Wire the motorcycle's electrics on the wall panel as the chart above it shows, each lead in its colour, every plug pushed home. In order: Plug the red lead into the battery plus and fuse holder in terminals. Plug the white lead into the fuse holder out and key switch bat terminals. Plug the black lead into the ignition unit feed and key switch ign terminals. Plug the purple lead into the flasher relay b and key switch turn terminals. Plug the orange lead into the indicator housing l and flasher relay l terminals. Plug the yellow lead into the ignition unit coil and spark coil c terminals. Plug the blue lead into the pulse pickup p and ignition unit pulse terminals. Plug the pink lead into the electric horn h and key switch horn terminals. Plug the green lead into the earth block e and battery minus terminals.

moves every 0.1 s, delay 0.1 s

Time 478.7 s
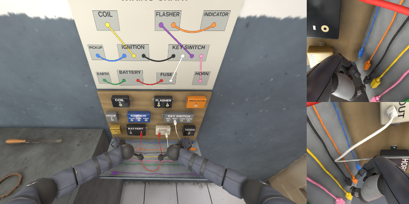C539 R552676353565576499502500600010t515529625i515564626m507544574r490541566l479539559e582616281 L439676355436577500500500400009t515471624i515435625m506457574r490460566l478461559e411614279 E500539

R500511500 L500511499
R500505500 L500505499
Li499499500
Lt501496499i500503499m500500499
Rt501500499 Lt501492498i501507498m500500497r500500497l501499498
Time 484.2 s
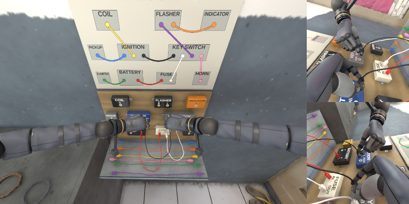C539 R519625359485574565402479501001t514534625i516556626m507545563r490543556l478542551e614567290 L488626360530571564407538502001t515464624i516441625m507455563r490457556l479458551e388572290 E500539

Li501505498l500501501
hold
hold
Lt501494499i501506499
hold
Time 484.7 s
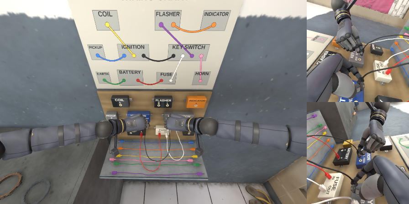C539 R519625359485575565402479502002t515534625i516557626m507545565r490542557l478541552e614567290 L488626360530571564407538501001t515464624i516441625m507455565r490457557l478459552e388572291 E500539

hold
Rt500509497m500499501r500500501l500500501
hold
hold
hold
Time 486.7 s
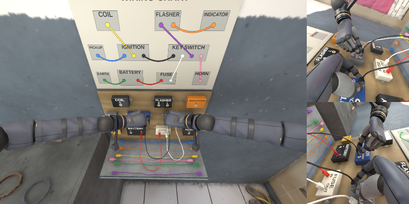C538 R519625364488576563402479507001t514535625i516556626m506545563r489543556l478542551e612566293 L487625364530574560407537500000t516464624i516442625m507455563r490457557l478458551e390566295 E500539

Lt500486495
hold
hold
L499501503
hold
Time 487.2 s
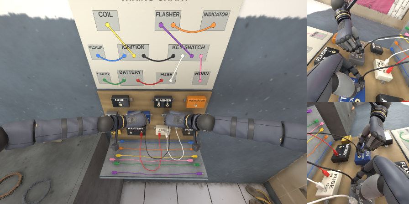C538 R519625364488576563402479507000t515535624i517556626m506545563r489543556l478542551e612566293 L487625363530574560407537500000t516464624i516442625m507455563r490457556l478458551e390566295 E500539

hold
hold
hold
hold
hold
R501502506t502519493i503480491 L499502507t501483494i503516494
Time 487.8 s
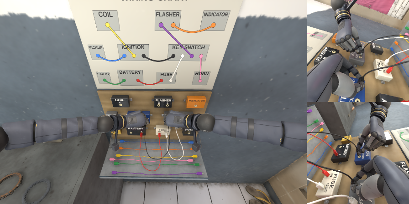C538 R519625364488576563402479507000t515535624i517556626m506545563r489543556l478542551e612566293 L487625364530574560407537500000t516464624i516442625m507455563r490457556l478458551e390566295 E500539

R502502510t503528488i504471485 L498503511t502474489i505524489
R502502513t504531486i506468483 L497503513t502471487i505527487
R502503514t504532486 L498503514i505528486
R503503515 L497503516
R504503517t503532485 L497504517
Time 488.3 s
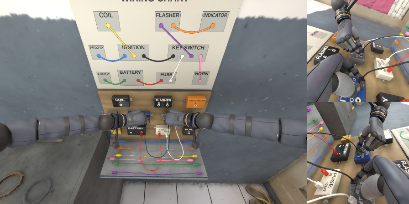C538 R519625367488576563403479506000t515535624i517555626m506545563r489543556l478542551e610564297 L487626367530574560407537501000t517463624i517442625m507455563r490457556l478458551e392566298 E500539

R504504518 L497505518
R504504516 L497505517500499500500
Lt502471486
hold
hold
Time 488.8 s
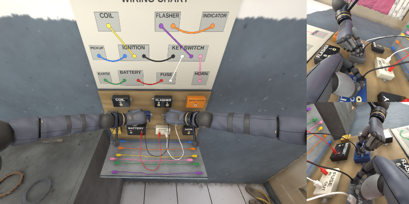C538 R519625369487577563403479506000t516536624i517556626m506545563r489543556l478542551e609562299 L487626369531574560408538501000t518462624i518442625m507455563r490457556l478458551e393565300 E500539

hold
hold
hold
hold
hold
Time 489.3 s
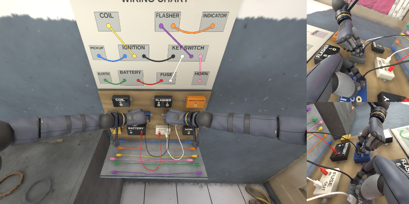C538 R519625369487577563403479506000t516536624i517556626m506545563r489543556l478542551e609562299 L487626369531574560408538501000t518462624i518442625m507455563r490457556l478458551e393565300 E500539

R501503507t502528487i505471485 L499503507t501474488i503525488
R499501500t501513496i502486495 L500501500t500488496i501512496
R499500499t501500500i500501500 L501500499t501500500i500499500
R499498499t501499500i500502500 L500499498t501501500i500498500
R500495496t501498500i500503500 L499495496t501502500i500497500
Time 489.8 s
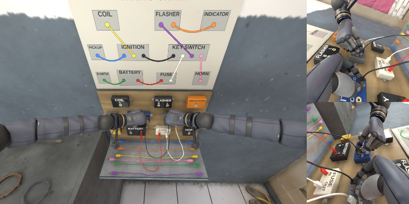C539 R519625366488577563402479507002t516534625i517557626m506545563r489543556l478542551e611565294 L487625365530574560407537500001t517464624i517441625m507455563r490457556l478458551e391566295 E500539

R500492492500501500500t500497500i499504500 L499493493500499500500t500503500i500497500
R500493482499503500500t500495499i499507499m500500502r500499502l500499501 L498493483500497500500t500502499
R500497470499505500500t499496499m500500504r500498506l501497503 L498497470499494500500i500499500
R501502458500508501500t499499500i499503500m500499505r500499504l501499503 L498501458499491500500t499503500i499500500m500501504r500501502l501502502
R501505449500511501500m500499508r501497504l501499505 L498505450499489500500t498503501i498499500m500502507r500503504l500501502e481539466
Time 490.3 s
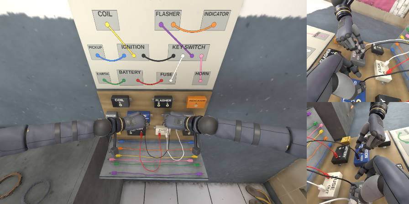C539 R519623356491577563403479513011t516528624i516564625m506545566r490541560l478540553e614569289 L486623356526575561407537494006t518467623i517437625m507455563r490457557l478458551e387568291 E500539

R501507445500513501500r501498504 L498507446499487500500m500502507r500502506l501502505
R501507446500513501500m500500505l501499504 L498507447498487500500m500502504r500500504l500500504
R503510452500513501500r500500502e503526477 L495510453498486500500t499501500m500500502r500500503l500501503
R506513461500514501500m500500502r500501501e500523481 L492513461499485501500m500500502r500500502l500500502
R512517473500515501500r500501501l500500501 L488517473499484501500r500500502
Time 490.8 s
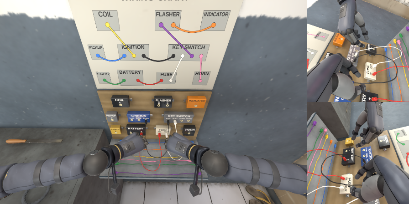C539 R521627330504577563409477535010t515529625i515564626m506544573r491539565l479539559e619587274 L484627330511577563412537471008t516470625i515436625m507458571r490459563l478460557e380588274 E500539

R516521483499517500500 L485521484498483502500m499500502r500500502l501500502
R519525490499518499500 L482524491498482502500m499499502r500500502
R520526493500518499500 L481526493498482502500
R521526494500517499500 L480526494498482503500l500500501e508517489
R521526494500518499500 L480526494498481503500m500499501e509517491
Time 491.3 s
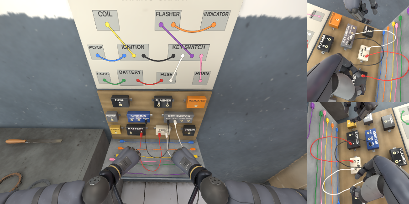C539 R531639322524578558424477561010t515529625i515564626m506544574r491540566l479539559e618598265 L474639322489579561425533443009t515471624i515436625m506457573r490460566l479461559e382600263 E500539

R521525494499518499500 L481525495498481503500
R520525495499518499500 L481525496498482503500
R520524497498517498500 L481523498497482504500
R519522499497517497500 L482522499496482505500
R519521501496517497500e489511501 L483521501495482505500
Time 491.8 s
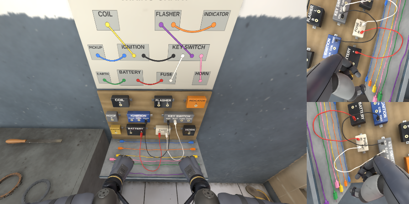C539 R543652319542578546447480583010t515529625i515564626m506544574r491540566l479539559e614606259 L463652320465580549447526420009t515471624i515436625m506457574r490459566l479461559e387609258 E500539

R518521502496517497500e488511503 L483521503494483505500
R518521503496517496500 L482521503494483505500
R518521502496517496500 L482521503495483505500
R518519503495517497500 L483520503495483505500e517510505
R517519504495516497500 L485519505494483505500
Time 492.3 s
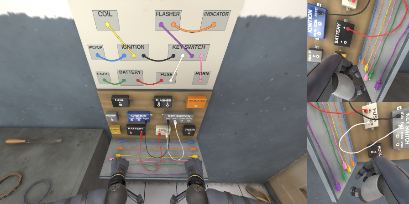C539 R554663319558578524475489596010t515529625i515564626m506544574r491540566l479539559e608612259 L452664320446580526473513405009t515471624i515436625m506456574r490459566l479461559e395616258 E500539

R514517507495515497500 L488516508493484505500
R510514509494514498500 L491514509493486504500
R506508509495511498500 L494509509494489503500
R503504506496507499500 L497505506496493502500
R501502503 L500501503498497501500
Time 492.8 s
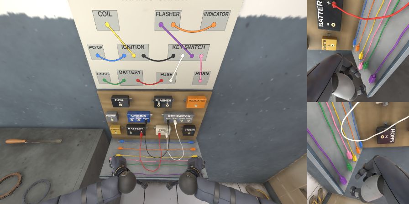C539 R560671322564576501499499600010t515529625i515564626m506544574r491540566l479539559e601617261 L447671323437577502498501400009t515471624i515436625m506456574r490459566l479461559e404620262 E500539

hold
hold
hold
R500504500 L500504500500498500500
R501508500500501499500 L501509500500496500500
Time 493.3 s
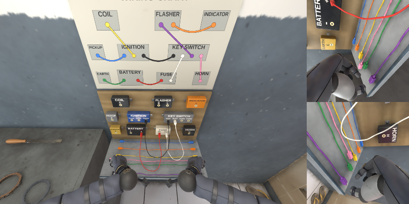C539 R560671323564577500500500600010t515529625i515564626m506544574r491540566l479539559e600617262 L447671324436577500499500400009t515471624i515436625m506456574r490459566l479461559e406621263 E500539

R501514500 L501514500500496500500
R501517501500501500500 L501516500500497500500
R501516501e497502501 L500515501
R500511502 L500512502
R499507504 L500508504
